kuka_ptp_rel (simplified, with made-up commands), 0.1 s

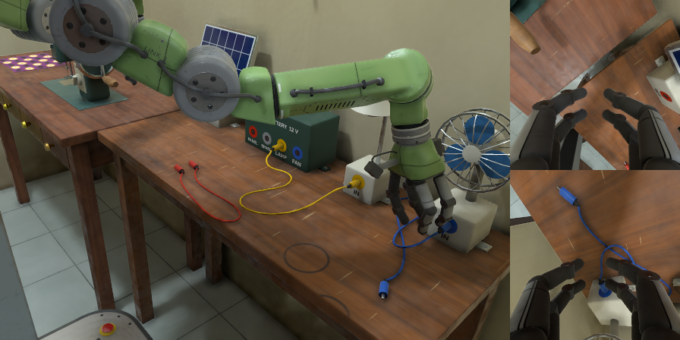R joints 35 9 39 50 141 100 44, 504 -543 87, 12 -26 -96, 35 91 -21, 31, tips 19 -23 146, 18 24 147, -18 23 147, -18 -23 146. L joints 23 -27 78 53 136 125 -106, 446 354 136, 6 2 -100, 78 -63 3, 24, tips 18 20 147, 18 -20 147, -18 -20 147, -18 20 146. Torso joints 750. Base. Camera -147 -829 522, 59 66 -47, 76 -66 2

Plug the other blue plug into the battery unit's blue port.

R: PTP_REL {A1 1.41, A2 -1.71, A3 0.58, A4 2.50, A5 1.44, A6 1.63, A7 5.82}
R: GRIP(28.6)
L: GRIP(24.1)
